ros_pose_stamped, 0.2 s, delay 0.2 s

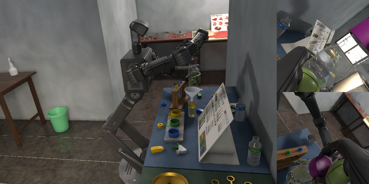R 392 82 1140, 0 0 -100, -43 90 0, 47, tips 15 15 124, 24 77 125, 7 77 125, -10 43 56, -22 42 51. L 373 49 1020, -65 -76 -3, -76 65 3, 25, tips 14 -13 123, 22 -60 127, 4 -47 124, -13 -55 121, -28 -72 109. Base. Camera 392 -1496 1642, -23 88 -41, 97 20 -11
right_pose: {position: {x: 0.3925, y: 0.0815, z: 1.1404}, orientation: {x: -0.221, y: 0.975, z: -0.001, w: 0.002}}
right_gripper: {position: 0.0472}
right_thumb: {thumb_x: 0.0154, thumb_y: 0.0148, thumb_z: 0.1243}
right_index: {index_x: 0.0239, index_y: 0.0765, index_z: 0.1250}
right_middle: {middle_x: 0.0067, middle_y: 0.0775, middle_z: 0.1249}
right_ring: {ring_x: -0.0099, ring_y: 0.0427, ring_z: 0.0556}
right_little: {little_x: -0.0218, little_y: 0.0419, little_z: 0.0509}
left_pose: {position: {x: 0.3726, y: 0.0489, z: 1.0196}, orientation: {x: 0.310, y: -0.647, z: 0.283, w: 0.636}}
left_gripper: {position: 0.0253}
left_thumb: {thumb_x: 0.0137, thumb_y: -0.0134, thumb_z: 0.1227}
left_index: {index_x: 0.0218, index_y: -0.0602, index_z: 0.1269}
left_middle: {middle_x: 0.0042, middle_y: -0.0471, middle_z: 0.1240}
left_ring: {ring_x: -0.0126, ring_y: -0.0547, ring_z: 0.1206}
left_little: {little_x: -0.0283, little_y: -0.0722, little_z: 0.1091}
base: {forward: 0.0000, left: 0.0000, turn_left: 0.000}

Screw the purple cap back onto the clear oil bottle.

right_pose: {position: {x: 0.3917, y: 0.0828, z: 1.1404}, orientation: {x: 0.182, y: 0.983, z: 0.004, w: 0.004}}
right_gripper: {position: 0.0327}
right_thumb: {thumb_x: 0.0211, thumb_y: 0.0578, thumb_z: 0.1103}
right_index: {index_x: 0.0218, index_y: 0.0554, index_z: 0.1198}
right_middle: {middle_x: 0.0057, middle_y: 0.0571, middle_z: 0.1192}
right_ring: {ring_x: -0.0104, ring_y: 0.0422, ring_z: 0.0557}
right_little: {little_x: -0.0214, little_y: 0.0419, little_z: 0.0509}
left_pose: {position: {x: 0.3720, y: 0.0478, z: 1.0204}, orientation: {x: 0.312, y: -0.649, z: 0.282, w: 0.634}}
left_gripper: {position: 0.0110}
left_thumb: {thumb_x: 0.0177, thumb_y: -0.0483, thumb_z: 0.1157}
left_index: {index_x: 0.0186, index_y: -0.0312, index_z: 0.1159}
left_middle: {middle_x: 0.0043, middle_y: -0.0411, middle_z: 0.1208}
left_ring: {ring_x: -0.0121, ring_y: -0.0533, ring_z: 0.1198}
left_little: {little_x: -0.0289, little_y: -0.0706, little_z: 0.1091}
base: {forward: 0.0001, left: 0.0000, turn_left: 0.000}
